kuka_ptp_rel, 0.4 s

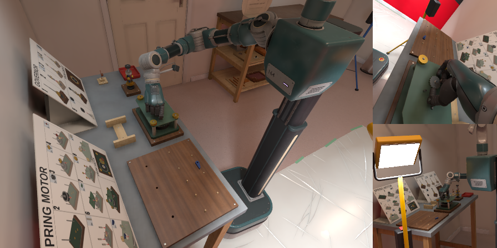R joints 43 56 -50 98 95 -69 -54, 487 -181 74, -1 -1 -100, 14 99 -1, 22, tips 16 22 106, 17 75 107, 6 44 72, -10 40 63, -22 40 58. Torso joints 769. Base. Camera 659 470 671, -30 -65 -70, -93 36 7

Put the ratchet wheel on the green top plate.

PTP_REL {A1 0.34, A2 0.08, A3 0.13, A4 0.31, A5 0.10, A6 -0.35, A7 0.43}
GRIP(24.3)
SET_thumb({thumb_x 0.0, thumb_y -7.3, thumb_z 0.3})
SET_index({index_x -0.1, index_y -3.1, index_z 1.3})
SET_middle({middle_x 0.0, middle_y 0.1, middle_z 3.4})
SET_ring({ring_x 0.0, ring_y 0.0, ring_z 3.8})
SET_little({little_x -0.5, little_y -1.0, little_z 3.7})
